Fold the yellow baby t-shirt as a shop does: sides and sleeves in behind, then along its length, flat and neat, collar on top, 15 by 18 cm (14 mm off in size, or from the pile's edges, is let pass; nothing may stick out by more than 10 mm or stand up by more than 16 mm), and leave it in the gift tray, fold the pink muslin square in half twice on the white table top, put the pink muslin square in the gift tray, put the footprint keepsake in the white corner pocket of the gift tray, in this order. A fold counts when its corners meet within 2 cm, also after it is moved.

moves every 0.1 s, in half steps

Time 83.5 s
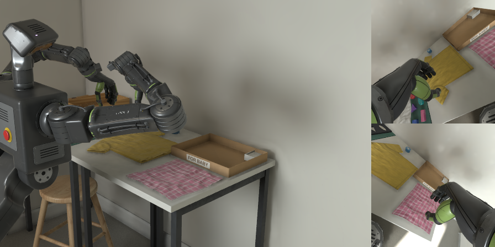C518 R468623651500600500567500574039t515520624i521574626m504574625r488575622l473577610e491597569 L421631706500600500427500432039t515480624i521426625m504425625r488425622l472423610e341582734

R467546579500498500500 L457544534500502500500e443532514
R469548576 L461544531500502500500
R470550573 L461544529500502500500
R472550569503498501500 L465546524500502500500
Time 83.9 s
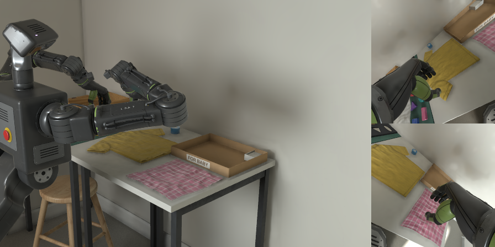C518 R462635668500600499566501575040t515520624i521574626m504574625r488575622l473577610e492599589 L413641713500600499426499433039t515480624i521426625m504425625r488425622l472423610e329589736

R473550563 L469548522
R476550560 L472546520502502499500
R476550557e490516560 L476546518
R479550553500498500500 L476546515500502500500
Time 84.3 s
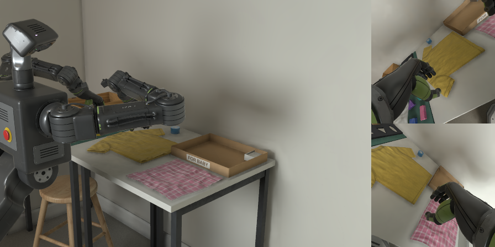C518 R457646682500600500566500575040t515520624i521574626m504574625r488575622l473577610e491604603 L407652718500600500425500434039t515480624i521426625m504425625r488425622l472423610e321597737

R482552547e488538550 L480546513
R483556541 L483548511500502500500
R485558537 L485548507
R488558533 L487546506e487518498
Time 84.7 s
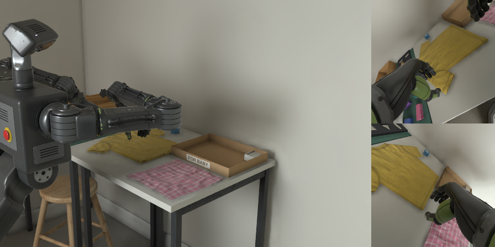C518 R454657690500600499565500576040t515520624i521574626m504574625r488575622l473577610e488612613 L404661720500600499424500435039t515480624i521426625m504425625r488425622l472423610e316603737

R489558528503498501500 L489544505
R489554523 L490540504
R491548520 L492536503500502500500
R492540517500500500500 L494532501
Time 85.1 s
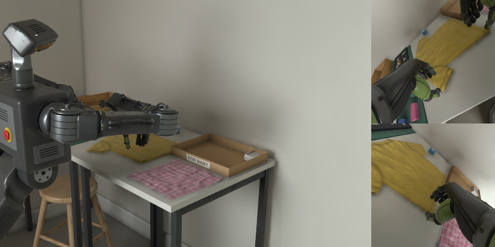C518 R451671697500600500564500577040t515520624i521574626m504574625r488575622l473577610e485619618 L402672721500600499424500435039t515480624i521426625m504425625r488425622l472423610e314607737

R495530510 L496522500
R498512504 L499508498
L501500497
hold
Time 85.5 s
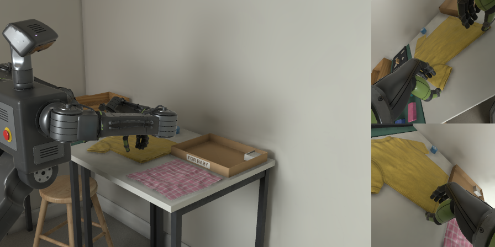C518 R451674698500600500564500577040t515520624i521574626m504574625r488575622l473577610e484622620 L401674722500600499424500435039t515480624i521426625m504425625r488425622l472423610e313609737

R501498497
hold
hold
R500496496 L501496497
L500494496
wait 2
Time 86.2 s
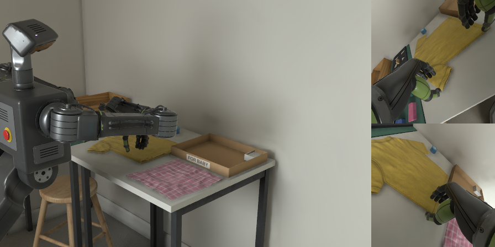C518 R451673698500600500564500577040t515520624i521574626m504574625r488575622l473577610e484621620 L401674721500600499424500435039t515480624i521426625m504425625r488425622l472423610e313609737

hold
R502502499t500505500i500494500m500495500r500495500l500497500 L503502498t500496500i500504500m500505500r500505500l500503500
R502506499 L505506497
R502510499m500495500r500495500l500497500 L507510496i500504500m500505500r500505500l500503500
R503512501t500504499i500497499m500499500l500496500 L508510497t500501500i500499500m499500500l500504500
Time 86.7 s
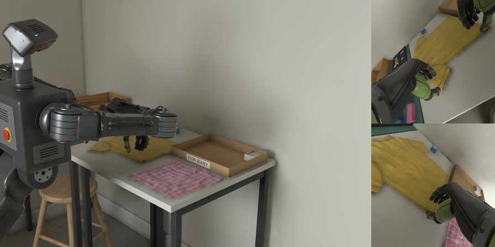C518 R451675698500600500564500577030t515524624i521569626m504569625r488570622l473574610e484622620 L402675721500600499424500435032t515476624i521430625m504430625r488430622l472426610e315609737

R503514501t501511497i500494498m500498499 L508512497t500492498i500504499m500502499
R502516499t500501500i500499500m500499500 L507514496t500498500i500502500m500501500
R502516499t500505500i500497500m500498500 L507516496t500492499i500504500m501503500
R502516499t500508498i500495499m500497499 L507516496t500502502i500500501m500500501
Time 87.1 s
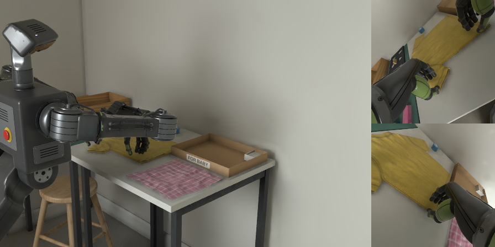C518 R452679699500600500564500577023t516529623i521566625m504568625r488569622l473571610e484624620 L404679721500600499424500435025t515472623i521432625m504432625r488431622l472429610e317611738

R502516499t499496501i500503500m500501500e500502500 L504516495t500493498i500504499m500502499
R499516498i500505501 L501516497t500504501i500499500m500499500
R499512498m500502501 L499514498e506502501
R499512498 L499514498
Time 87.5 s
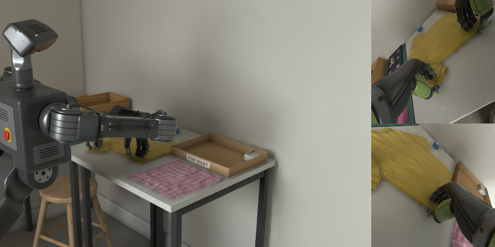C518 R452682699500600500564500577026t515527624i521567625m504568625r488569622l473571610e484626620 L404682721500600499424499435023t515471624i521433625m504432625r488431622l472429610e319612738

R501510497 L502510499
R501508497 L501508497
R501504497
hold
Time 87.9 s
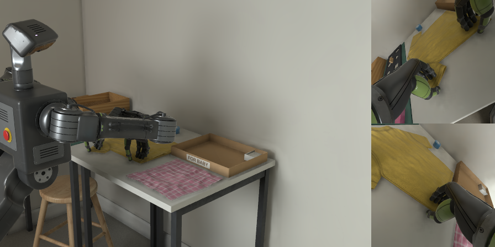C518 R452684699500600500564500577027t515525624i521568625m504568625r488569622l473571610e484627620 L404685721500600499424500435028t515475624i521432625m504432625r488431622l472429610e319613738

Ri500501500 L499500498
hold
Li500500501
Rm500501501
R500502496502500499500 L501500497502500499500
R500502496503500498500i500501500 L500502496504500495500
R500502496506500494500 L498502497506500494500i500499500m499500501
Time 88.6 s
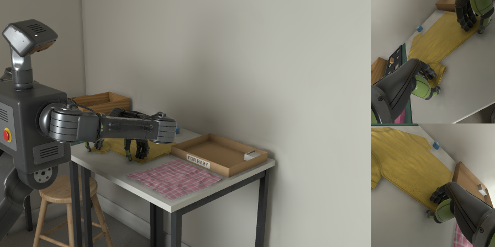C518 R452684699501600502564498577028t514525624i521568625m504568625r488569622l473571610e484627619 L404685721502600501424502435028t515475624i521433626m504432625r488431622l472429610e319614738

R500502496506500494500i500501500 L498504497506500494500
R500502496505500497500 L498504497504500495500i500499500
Rm500501500
Rt501500500m500501500 Lm501500499
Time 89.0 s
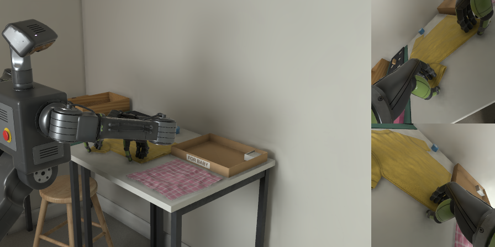C518 R452684699504600505564493577028t515526624i521569625m504569625r488569622l473571610e484628619 L404684721505600504424506436028t515474624i521431626m504432625r488431622l472429610e318615738

Lt500501500
hold
R502504499t500504500i500496500m500495500r500495500l500495500 L500504500502500499500t500496500i500507499m500505500r500505500l500505500
R503504501502502499500 L501504502m500504500
R504504502502502496500i500495500m500495500r500494500l500495500 L502506503503498498500i500506500m500505500r500505500l500505500
R505504504502500496500t501505500i500495500m500494500r500494500l500494500 L505506504t500495500i500504500m500505500r500505500l500506500
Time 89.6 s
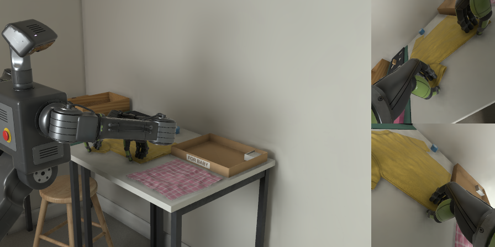C518 R452684699505600506564493576023t514527624i521565625m504565626r488564622l473567610e484628619 L404684721506600504424507436022t515473624i521437625m504436625r488436622l472433610e318615738

R507504503i500495500m500495500r500494500l500494500 L505506504503500498500t500495500i500504500r500505500l500506500
R507504503502500499500t501505500i500495500m500494500r500494500l500494500 L506506506t501495500i500505500m500505500r500505500l500506500
R507506503503500498500t500506500i500495500m500494500r500494500l500494499 L504508507503500498500t501494500i500505500m500505500r500505500l500507500
R505506504t500506500i500495500m500494500r500494500l500494499 Lt501493500i500505500m500505500r500505500l500506500
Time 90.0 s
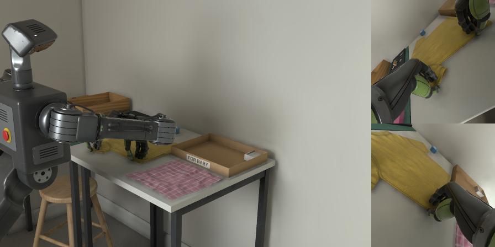C518 R452684700506600507563491577014t515530625i521559625m504558626r488557622l472559610e484628619 L405684721507600506424509436014t514471625i521442625m504441625r488442622l472440610e318615738

R506506501502502496500t500506500i500495500m500494500r500494500l500494500 L503508505502498496500t501492499i500505500m500505500r500506500l501507499
R507506503t500507499i500495500m500494499r500494500l500495500 L506508506t500492499i500505500m500505500r500506500l501507499
R507506503502500499500t500507500i500494500m500494500r500495499l500495500 Lt500492499i500505499m500505500r500506500
Rt500507499i500494499m500494499l500496500 L503506505i500506499m500505500r500505500l500503500
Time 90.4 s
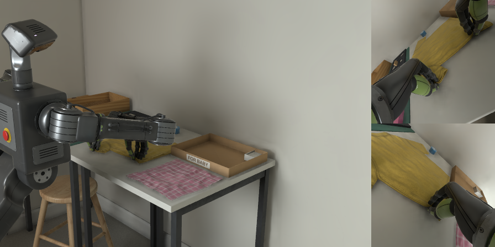C518 R453684701507599509563488576000t515536625i521553626m504550626r487549622l472551609e484628619 L406684722509599507424511436001t515464625i521449625m504448625r487450622l473450609e318616738

Rt500507500i500494499 L502506503t500494500m500505500
Rt500506499i500497499m500498499r500499500 Lt500494500
Rt501519493i499490496m501494497 Lt500492500
Rt503532485i498483492m501490494 Lt500490499
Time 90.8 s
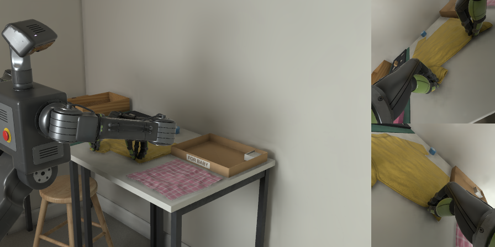C518 R453684701507599510563488576000t515536626i521550626m504550626r487547621l472549609e484628619 L406684722509599507424511436000t515463626i521449626m504453626r487453622l472451609e318616738

Rt505541478i497478489m501487493 Li500502499
Lt502481493i499510497m500504498
Lt504466486i497519492m501508496
Rt504539479 Lt506459478i496524488m501511493
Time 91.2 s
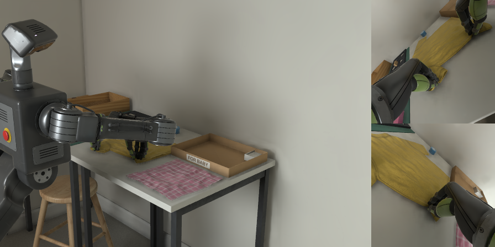C518 R453684701507599509563488576000t516538625i522551626m505548625r487547621l472549609e484628619 L406685722509599507424512436000t514455625i522451625m504454625r488453622l472451609e318616738

L500504500502500499500t505463480m501510494
hold
hold
L498504501t506468482
L498502501
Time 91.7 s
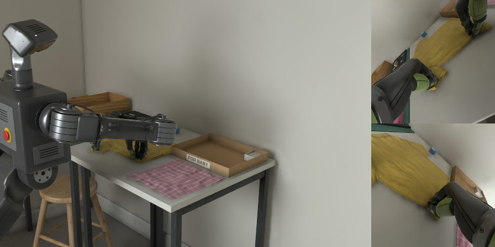C518 R453684701507599509563488576000t516538625i522551626m506548625r487547621l472549609e484628619 L407685722510599508424513436000t513451623i522451625m504454624r488453622l472451609e318616738

R502500499 L498498501499500503500
R502496499497500502500 L500492500
R502490499 L501486502498498504500
R500486500497500502500 L503480501
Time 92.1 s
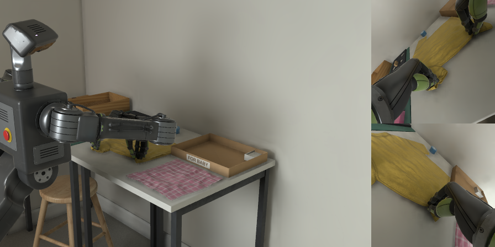C518 R454683701507599508564490577000t516538625i522551626m506548626r487547621l472549609e484628619 L406684723508599506424510436000t514451623i522451625m504454625r488453622l472451609e318615738

R502484499496500505500 L503478501498500504500
R503484501496500505500 L503478501496500505500
R503484501495500503500 L505476504494500506500e505478504
R501486502493500504500e499490506 L508478505494500506500e508476502
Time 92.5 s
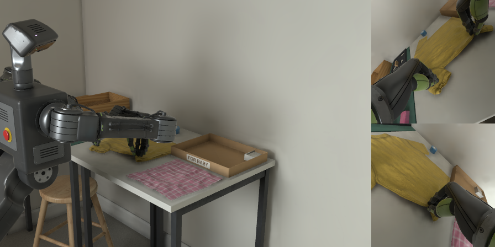C518 R454681701504600505564494577000t516538625i522551626m506548626r487547621l472549609e484625620 L407680723505600504424506435000t514451623i522451625m504454625r488453622l472451609e319612738

R504488502496500505500e500486504 L508480505496500505500t501506501i499498500m500496501r500496500l500496500
R503492501496500505500 L507482503496500505500
R503490501 L507482503498500504500
R502494499497500502500 L507486503498500504500t502493497i498508497m501500499r500499500
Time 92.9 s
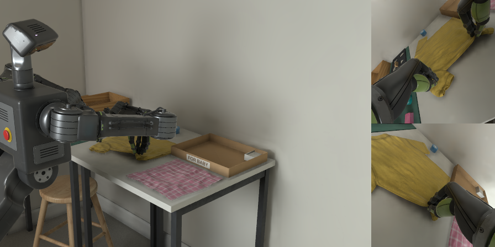C518 R454679702501600501564499577000t516538625i522551626m506548626r487547621l472549609e484623621 L408676725501600500424501435000t514454624i522447626m504452625r488449622l472448609e320609738

R502496499498500501500 Lt502491496m500500499
Lt501496498i499506498m500499500
Lt501502500i500503499m499498501
Lt501502500
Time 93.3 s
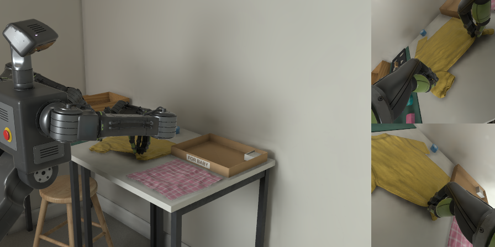C518 R455678702500600500564500577000t516538625i522551626m506548626r487547621l472549609e484623621 L409675725500600500424500435000t514453623i522447626m504452624r488449622l472447609e321608738

Lm499498501
hold
Lt500504500i500499500m499495501r500497500l499497501
L501500497t500516502i502487502m498484503r500492500l499490501
L503502498500498500500t500528501i501481501m498477503r500481500l500479501
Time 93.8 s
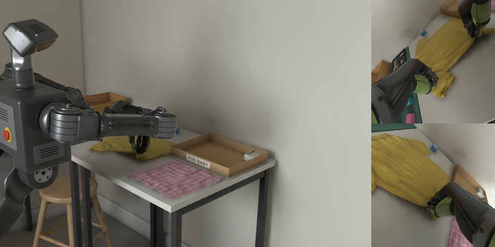C518 R455678702500600500564500577000t516538625i522551626m506548626r487547621l472549609e484623621 L409675725500600500424500435000t514459623i523444627m502445626r488446622l472444610e321608738

L505504497t500527501i500479501m500477501r500478500l500479500
L505502497500498500500i499484499m501487499r500484500l501488500
L504502495t500507500i498492499m501492499l501492499
L502504496502498499500m501497499r500496500
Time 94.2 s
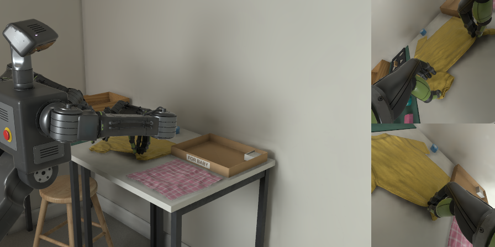C518 R455678702500600500564500577000t516538625i522551626m506548626r487547621l472549609e484623621 L410676725500600499425499434047t514485624i522422627m502424626r487424622l472424610e322609739

L501506497502496499500t501500500i499500499
L501506497m501500499
L502506496t501499500
L502506496m501501500
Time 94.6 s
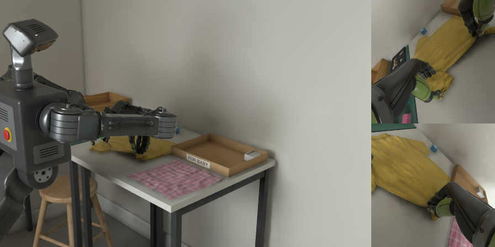C518 R455678702500600500564500577000t516538625i522551626m506548626r487547621l472549609e484623621 L410678725500600500426500433047t515485624i521422626m503422625r487422622l473420610e324610739

L501506497
L501506497502500499500
L501508497
L500508496
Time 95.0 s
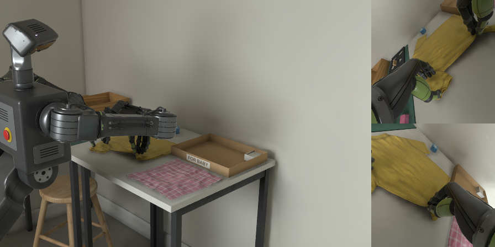C518 R455678702500600500564500577000t516538625i522551626m506548626r487547621l472549609e484623621 L410680725501600500426501433047t515484624i521422626m504423626r487422622l473420610e324611739

L501508497
L499508498502500499500
L499508498
L499508498
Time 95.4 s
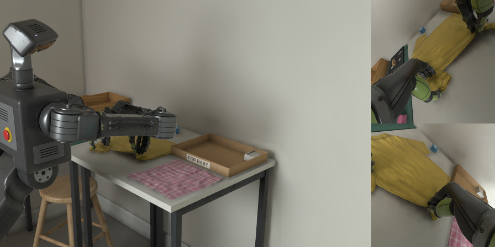C518 R455678702500600500564500577000t516538625i522551626m506548626r487547621l472549609e484623621 L410682725501600501426502433047t515484624i521422626m504423626r487422622l473420610e324612739

L501508497
L501508497
L501506497
L499504498
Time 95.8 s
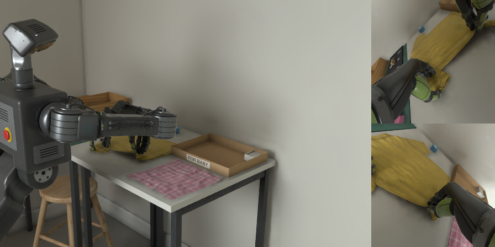C518 R455678702500600500564500577000t516538625i522551626m506548626r487547621l472549609e484623621 L411684725501600501426502433047t515484624i521422626m504423626r487422622l473420610e325613739

hold
hold
Lt500499501i500502500m500502500r500502500
L502500499t500495501i500506500m500505500r500505500l500504500
L503500501t500495500m500506500r500505500
